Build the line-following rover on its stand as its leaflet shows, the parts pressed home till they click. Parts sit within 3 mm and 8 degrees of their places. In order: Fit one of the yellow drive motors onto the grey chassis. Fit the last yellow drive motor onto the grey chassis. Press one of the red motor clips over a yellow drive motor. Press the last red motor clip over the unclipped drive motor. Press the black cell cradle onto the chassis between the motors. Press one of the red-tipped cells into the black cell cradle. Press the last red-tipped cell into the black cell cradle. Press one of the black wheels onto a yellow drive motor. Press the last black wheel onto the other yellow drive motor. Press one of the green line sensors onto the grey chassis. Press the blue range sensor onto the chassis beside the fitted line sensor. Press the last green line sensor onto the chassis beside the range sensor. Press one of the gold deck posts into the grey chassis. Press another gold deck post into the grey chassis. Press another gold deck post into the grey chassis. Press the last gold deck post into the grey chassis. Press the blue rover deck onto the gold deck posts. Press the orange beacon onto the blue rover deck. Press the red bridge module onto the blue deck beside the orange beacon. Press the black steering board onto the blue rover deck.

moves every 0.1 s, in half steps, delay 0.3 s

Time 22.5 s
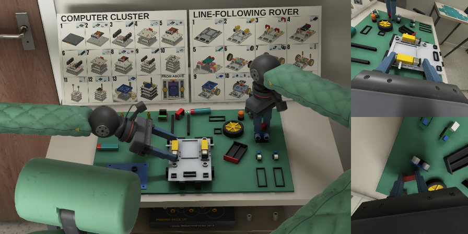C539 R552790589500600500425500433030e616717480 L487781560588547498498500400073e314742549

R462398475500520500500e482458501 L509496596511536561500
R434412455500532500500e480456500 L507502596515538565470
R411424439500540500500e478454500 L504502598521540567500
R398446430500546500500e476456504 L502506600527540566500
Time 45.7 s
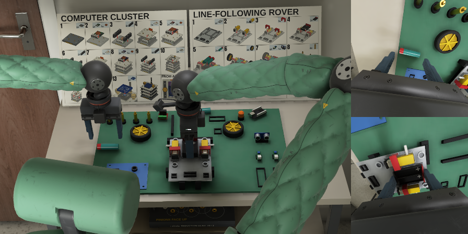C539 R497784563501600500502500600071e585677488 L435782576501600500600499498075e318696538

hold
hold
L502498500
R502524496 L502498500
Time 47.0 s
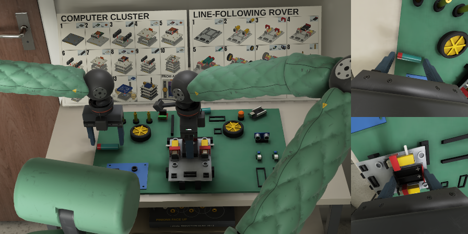C539 R497784563500600500502500600071e584676488 L436789576500600500600500496075e320699540

R502498496500500498510 L500498498500500500460
R502498496500500500509 L500498498500500500460
L500498498500500500460
L502498498500500500490e513498507
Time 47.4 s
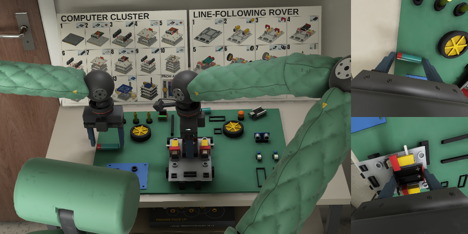C539 R497784563500600500502500600071e584676488 L436790576500600500600500496075e320699540

L502498498500500500490e513498507
L502498498500500500490e511502507
Le509506507
hold
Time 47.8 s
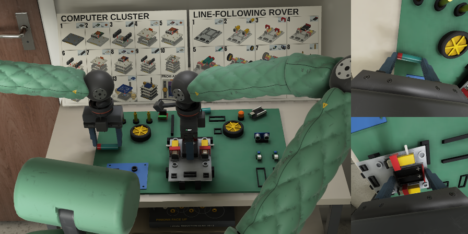C539 R497784563500600500502500600080e585676488 L436790576500600500600500496064e320699540

hold
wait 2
R502472498
R502448506500496500500 L502492496
R509448537500468500500 L500470496
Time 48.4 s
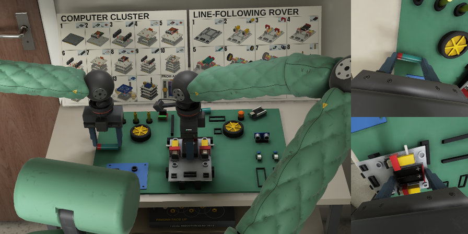C539 R497784563500600500502500600080e584676488 L436790576500600500600500496064e320698540

R516470573500438500500 L508446495500506500500
R519486589500422500500 L543438491500528500500
R519494587500418500496e494556557 L581444482500554502500
R520496581500418500500e490554553 L602456476500570502500
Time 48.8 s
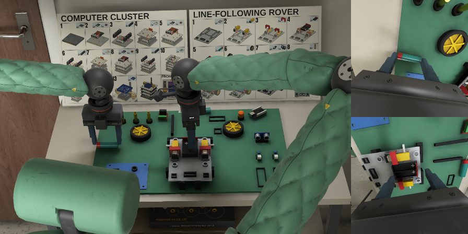C539 R498777566501600500493500600080e585676487 L436788576500600500600500496064e320697539

R518496579502416500500e490556553 L604464474500578500500
R516498577502416500500e488560553 L598474474500580498500
R514502579502416500500e484560555 L596478474500580498500
R514508581500416500500e478562558 L596484474500578498500
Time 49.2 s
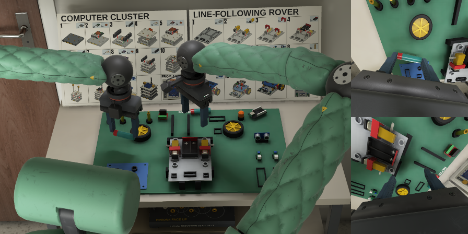C539 R502775587500600499434501575076e585686496 L452776573499600500590501457064e331693543

R514514583500420500500e474562558 L598486476500578500500
R513526569502432500500e476560552 L604492474500580500500
R510534551502448500500e479554544 L608498474500578498500
R506522524502472500500 L586512477500562498500
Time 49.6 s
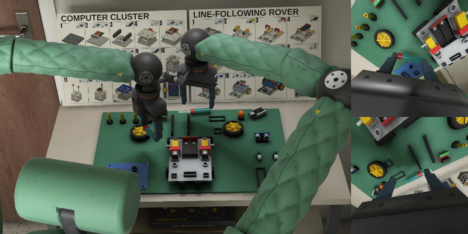C539 R505776605500600499403501524076e583697505 L473772568500600500552500415064e347693551

R500506506 L563524481502544498500
L529520490502522500500
R498496498500500500500 L506504496500508500500
R496496498
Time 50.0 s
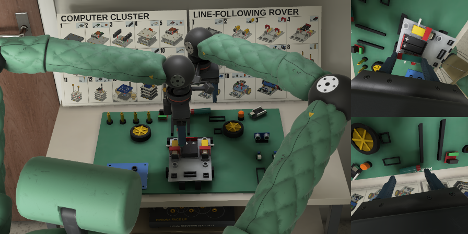C539 R507782614500600500400500492076e580705512 L493774564500600500504500400064e367697557

hold
hold
hold
L498498498
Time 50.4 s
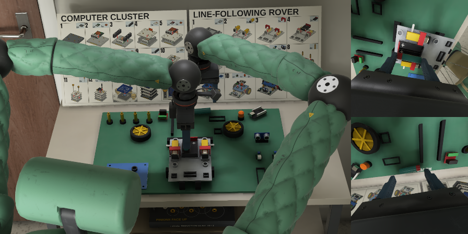C539 R507782614500600500400500492076e580705512 L495776563500600500497500400064e371699559

hold
hold
R498496498
hold
L498496498
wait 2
L498502498
L496506498500498498500
L496510498
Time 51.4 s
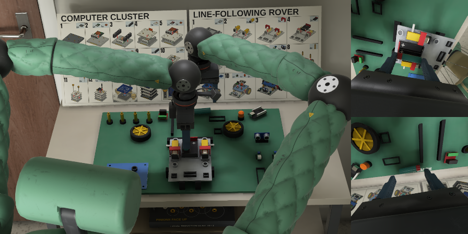C539 R507782614500600500400500492076e580705512 L495776563500600500498500400064e371699559

L498512498e506512506
L500512498
L500506498
L498502498
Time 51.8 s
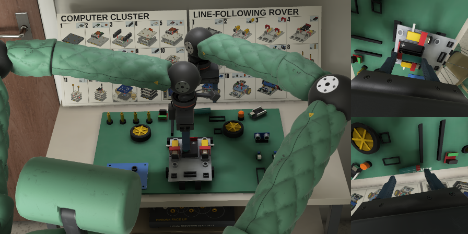C539 R507782614500600500400500492076e580705512 L495777563501600500498500400064e370700559

hold
hold
hold
L500506498
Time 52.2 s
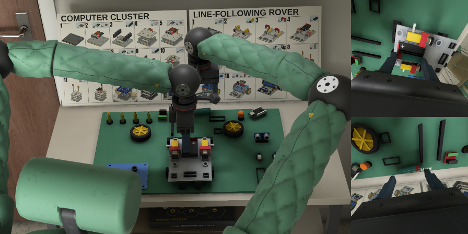C539 R507782614500600500400500492076e580705512 L495780564501600500498500400064e371700560

L500514498
L498520498
L498526498
L498522498
L498516498
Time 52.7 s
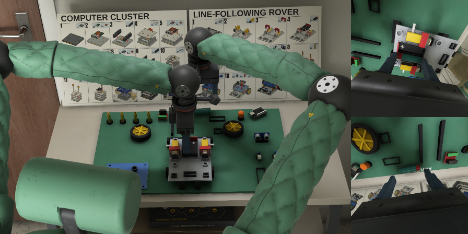C539 R507782614500600500400500492076e580705512 L495780564501600500498500400064e371701560

R498496498
hold
R498500498 L498514498
R498510500 L498506498
R498522500 L498500498
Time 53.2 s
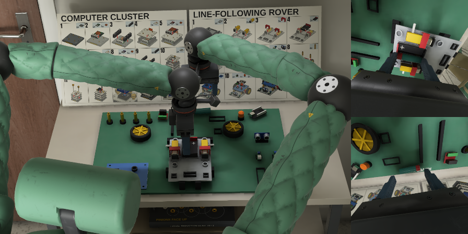C539 R507782614500600500400500492076e580705512 L495782564501600500498500400064e371702560

R498530498 L498498498
R498528496
R498520496
R498510498
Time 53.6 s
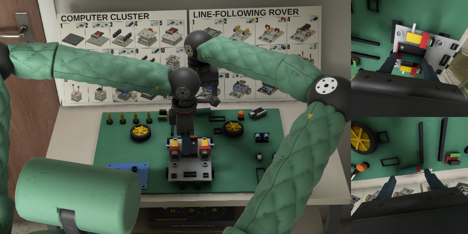C539 R506785614500600500400500492076e580707513 L495782564501600500498500400064e371702560

R498502498
hold
R498498498500498500460 L498498498500500500510
R500498498500500500460 L498498498500500500508
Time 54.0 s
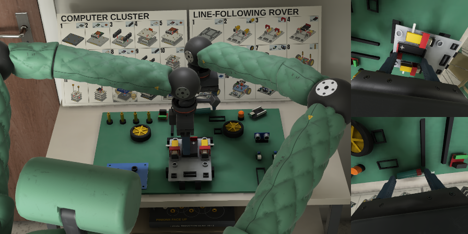C539 R506790614500600500400500492076e580709514 L495782564501600500498500400064e371702560

R500496498500500500460
hold
R498496498
hold
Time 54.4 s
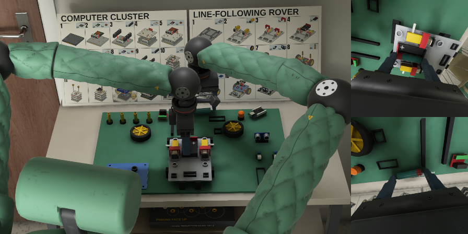C539 R506790614500600500400500492076e580709514 L495782564500600500498500400074e371702560

R498498498500500500460
R498498498500500500490
R498498498500500500490
R498498498500500500490
